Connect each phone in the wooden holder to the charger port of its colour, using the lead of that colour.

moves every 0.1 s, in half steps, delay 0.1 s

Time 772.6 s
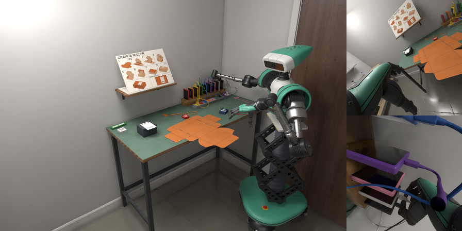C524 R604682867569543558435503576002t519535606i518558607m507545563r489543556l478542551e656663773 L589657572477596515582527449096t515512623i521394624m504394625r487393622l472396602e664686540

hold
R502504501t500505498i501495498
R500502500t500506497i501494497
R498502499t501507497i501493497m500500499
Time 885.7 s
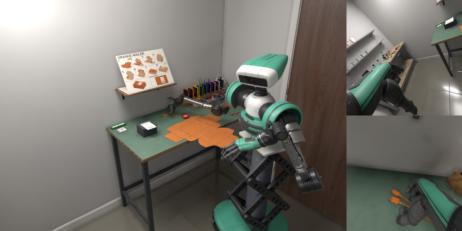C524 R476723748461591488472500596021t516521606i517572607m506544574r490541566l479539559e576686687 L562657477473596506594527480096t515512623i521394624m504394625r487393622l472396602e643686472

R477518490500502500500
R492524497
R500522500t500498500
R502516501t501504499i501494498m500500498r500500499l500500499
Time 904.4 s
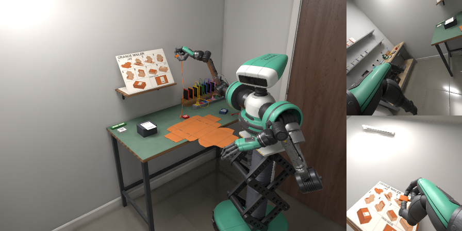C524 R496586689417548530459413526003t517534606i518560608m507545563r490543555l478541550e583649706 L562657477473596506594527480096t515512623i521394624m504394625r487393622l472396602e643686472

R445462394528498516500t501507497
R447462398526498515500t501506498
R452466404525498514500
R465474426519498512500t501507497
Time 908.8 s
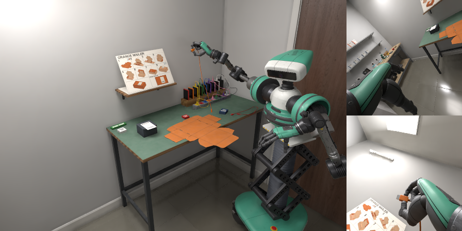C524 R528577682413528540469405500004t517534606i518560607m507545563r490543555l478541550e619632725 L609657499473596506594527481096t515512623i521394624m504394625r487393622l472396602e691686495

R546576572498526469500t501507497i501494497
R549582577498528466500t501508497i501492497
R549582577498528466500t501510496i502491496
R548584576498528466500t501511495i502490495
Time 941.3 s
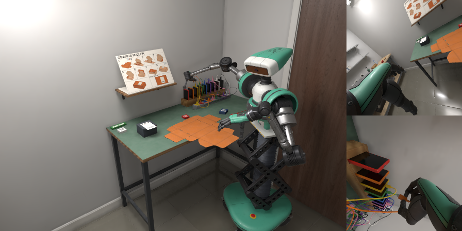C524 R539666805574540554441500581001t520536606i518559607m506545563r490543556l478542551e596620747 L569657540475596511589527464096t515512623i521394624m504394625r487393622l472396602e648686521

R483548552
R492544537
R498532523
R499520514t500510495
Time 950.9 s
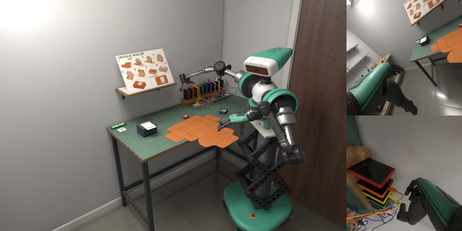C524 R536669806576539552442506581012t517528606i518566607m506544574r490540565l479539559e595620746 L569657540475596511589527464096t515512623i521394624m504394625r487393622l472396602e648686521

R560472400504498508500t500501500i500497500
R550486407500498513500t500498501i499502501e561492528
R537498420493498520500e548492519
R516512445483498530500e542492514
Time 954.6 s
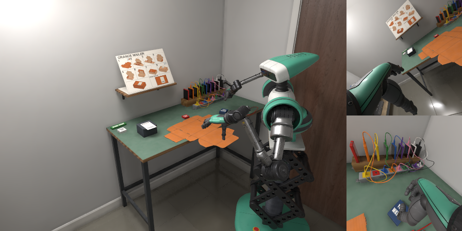C524 R610697751460591508519500598013t517527606i517567608m506544574r490540566l479539560e702622709 L545657541482596521563527427096t515512623i521394624m504394625r487393622l472396602e607686489

B488544435
B488539441
B490534449
B492527458
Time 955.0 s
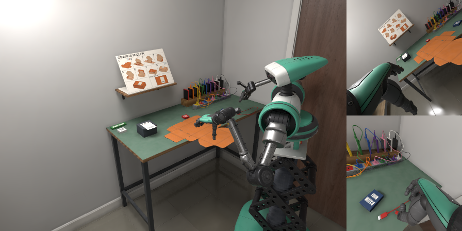C524 R637697740462591515536500593013t517527606i517567608m506544574r490540566l479539560e721622682 L537657545486596524549527417096t515512623i521394624m504394625r487393622l472396602e589686483

B494520469
B495513480
hold
hold
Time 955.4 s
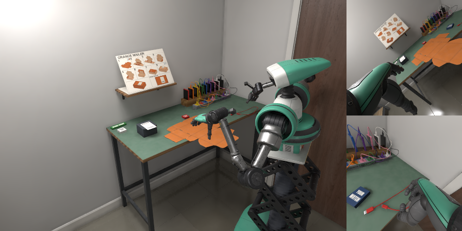C524 R646697735463591517542500591013t517527606i517567608m506544574r490540566l479539560e726622671 L534657547488596525544527414096t515512623i521394624m504394625r487393622l472396602e581686481

hold
hold
hold
hold
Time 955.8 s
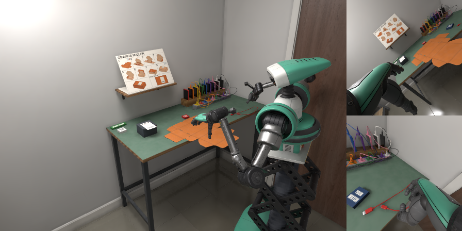C524 R646697735463591517542500591013t517527606i517567608m506544574r490540566l479539560e726622672 L534657547488596524544527414096t515512623i521394624m504394625r487393622l472396602e582686481

hold
hold
hold
R496520502
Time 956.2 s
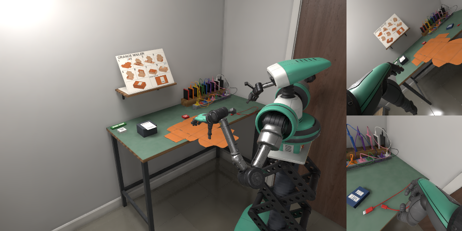C524 R646697735463591517542500591013t517527606i517567608m506544574r490540566l479539560e726622672 L534657547488596525544527414096t515512623i521394624m504394625r487393622l472396602e582686481

R488540503
R484560505500498500500
R481568508
R481572506
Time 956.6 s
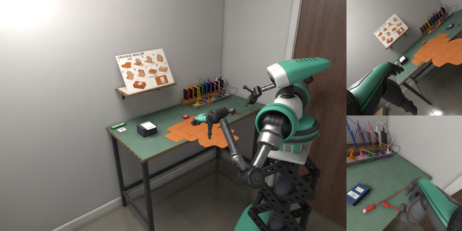C524 R643708736463591517541500591013t517527606i517567608m506544574r490540566l479539560e723630676 L534657547488596525544527414096t515512623i521394624m504394625r487393622l472396602e582686481

R482566504
R488548503
R492530504
R497514500
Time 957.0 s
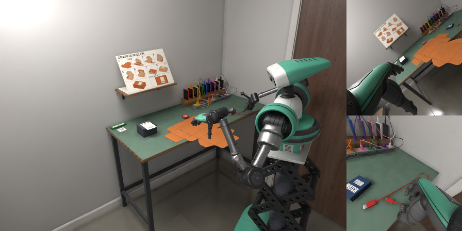C524 R640719737463591517541500591013t517527606i517567608m506544574r490540566l479539560e719638679 L534657547488596525544527414096t515512623i521394624m504394625r487393622l472396602e582686481

hold
R500500500500498500500
hold
hold
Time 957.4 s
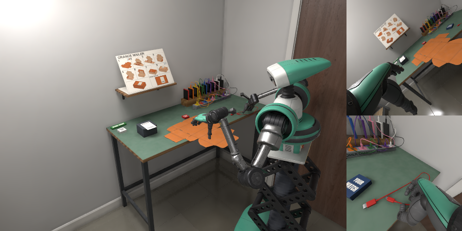C524 R640720737463591516541500591013t517527606i517567608m506544574r490540566l479539560e719638679 L534657547488596525544527414096t515512623i521394624m504394625r487393622l472396602e582686481

Rt500497500i500503500
Rt499492501i499508500
Rt498487503i498513503
Rt497484510i498516511
Rt499485515i499515515
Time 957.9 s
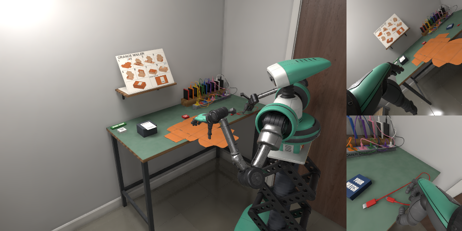C524 R640720737463591516541500591032t516515610i515580612m506544574r490540566l479539560e719638679 L534657547488596525544527414096t515512623i521394624m504394625r487393622l472396602e582686481

Ri500510512
hold
hold
hold
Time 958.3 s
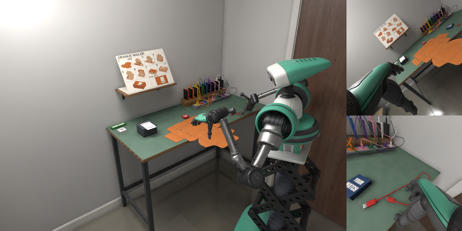C524 R640720737463591516541500591047t515505623i515590624m506544574r490540566l479539560e719638679 L534657547488596525544527414096t515512623i521394624m504394625r487393622l472396602e582686481

Rt500499501
hold
hold
R478496493492498504500
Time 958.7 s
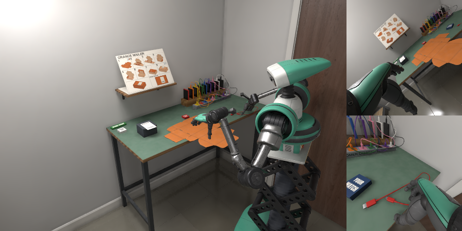C524 R640720737463591516541500591048t515504624i515590624m506544574r490540566l479539560e719638679 L534657547488596525544527414096t515512623i521394624m504394625r487393622l472396602e582686481

R456494489482496507500
R450496490481494508500
R459500492484494508500
R475510494
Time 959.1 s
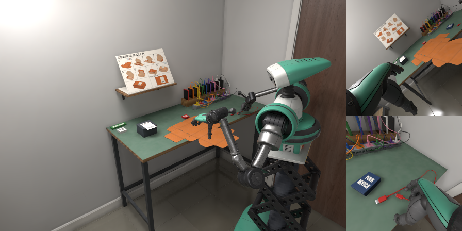C524 R631719735458591504537513592048t515504624i515590624m506544574r490540566l479539560e717643681 L534657547488596525544527414096t515512623i521394624m504394625r487393622l472396602e582686481

R493516500496500502500
R504514511
R509504522
R509500524
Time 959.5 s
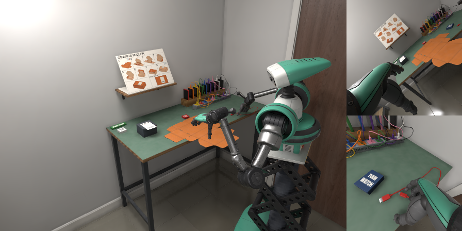C524 R631722736457590502537515592048t515504624i515590624m506544574r490540566l479539560e716645681 L534657547488596525544527414096t515512623i521394624m504394625r487393622l472396602e582686481

R510498523
R506500515
Rt500501498i500497496
R500502500503500500500t500506492i500491487
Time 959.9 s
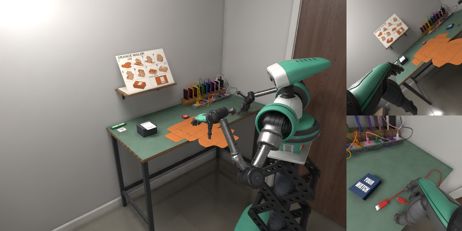C524 R632722740457590502537515592047t515504623i515589624m506544574r490540566l479539560e716645681 L534657547488596525544527414096t515512623i521394624m504394625r487393622l472396602e582686481

R498504499504500498500t501512484i501488484
R497508498505500496500t500510485i501490488
R497510500507500498500t500510490i501490495
R497512500506500499500t501510496i501491499
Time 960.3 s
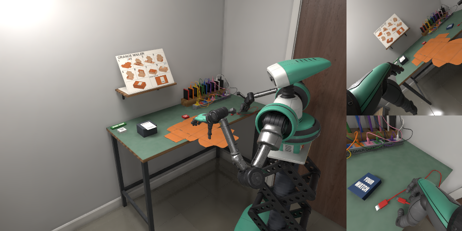C524 R631723740459591506537511592027t516517608i516575608m506544574r490540566l479539560e715646682 L534657547488596525544527414096t515512623i521394624m504394625r487393622l472396602e582686481

R497512500506500499500i501495500
R497512500505500496500t501503500i501496500
R497512500505500496500i500498500
R499508502506500499500t500499500
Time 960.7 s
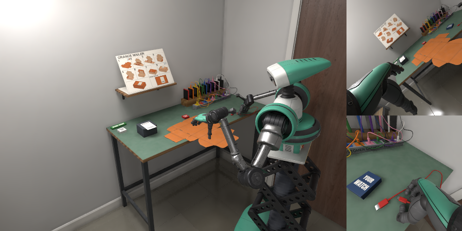C524 R631726740460591509537507593017t517524607i517568608m506544574r490540566l479539560e714649682 L534657547488596525544527414096t515512623i521394624m504394625r487393622l472396602e582686481

R502502501506500499500t500503500
R502500501507500498500t500501499i501498499
R500500500505500496500t500505498i501494498m500500498r500500498l500500498
R500502500504500498500t500500499i500499500m500500501r500500501l501500500
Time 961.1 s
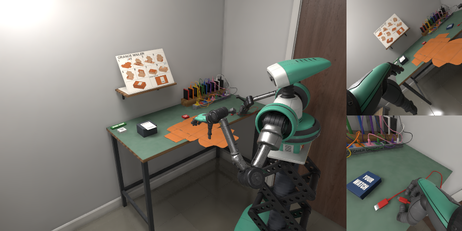C524 R631727740461591513537502593014t517525606i518565607m506544574r490540566l479539559e714649682 L534657547488596525544527414096t515512623i521394624m504394625r487393622l472396602e582686481

R500502500506500499500t500504499i500497499m500500499r500500499l500500499
R502502501t500500501i499503501m500500501r500500501l500500501
hold
R500504500
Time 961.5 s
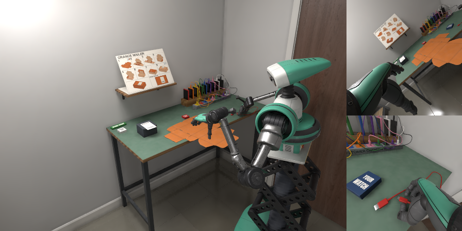C524 R631727741462591515537500593012t517527606i517566607m506544574r490540566l478539559e714650682 L534657547488596525544527414096t515512623i521394624m504394625r487393622l472396602e582686481

R500508497
Ri500501500
R498502499
hold
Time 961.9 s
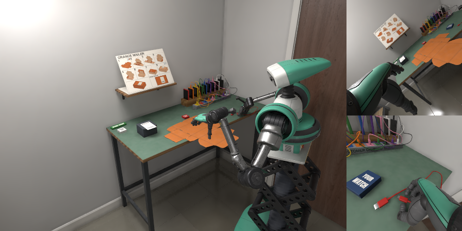C524 R631728740462591515537500593013t517527606i517567608m506544574r490540566l478539559e713650682 L534657547488596525544527414096t515512623i521394624m504394625r487393622l472396602e582686481

hold
R500500500
hold
hold
R500502500t500499501
R500504500
R500506500
hold
Rt500499501
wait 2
Rt500501500i500499500
R500508500t500503499i500497499m500500499r500500499l501500499
Rt500506498i501494498m500500497r500500497l501500497
Rt500507498i501493497
